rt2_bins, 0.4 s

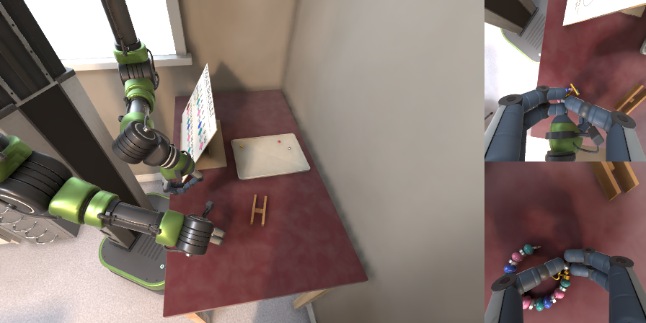R 453 -53 5, 25 36 -90, 96 -19 19, 3, tips 0 -10 128, 12 7 129, -12 13 131. L 342 -7 142, 0 0 -100, 79 61 0, 0, tips 0 8 129, 12 -7 131, -12 -5 130. Base. Camera 625 -303 732, -20 61 -77, 94 35 2

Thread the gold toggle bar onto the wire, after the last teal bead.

0 128 128 128 128 128 128 230 128 126 129 128 131 129 128 127 128 128 128 128 128 128 128 255 128 128 128 128 128 128 128 128 128 128 128 128
